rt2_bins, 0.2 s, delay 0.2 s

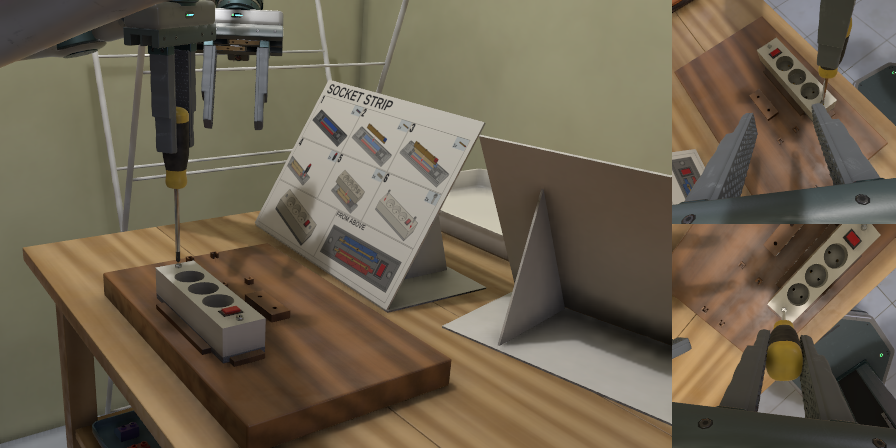R 516 -42 251, 0 0 -100, -73 -68 0, 29. L 613 18 263, -26 -61 -75, -92 39 0, 56. Base. Camera 276 -952 463, 44 84 -32, 89 -45 5

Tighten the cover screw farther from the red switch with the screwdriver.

0 128 128 126 128 128 67 218 128 128 128 128 128 128 143 128 128 128
